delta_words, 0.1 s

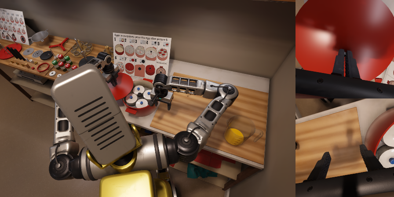R -12 823 531, 0 100 0, -91 0 42, 65. L -304 810 709, 0 100 0, 52 0 85, 5. Base. Camera 964, -9 81 58, 99 12 0

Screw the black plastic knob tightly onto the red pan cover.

R right 50 down 12 near 28 ccw 3 L right 54 up 4 near 19 cw 9 close 5 B500500500
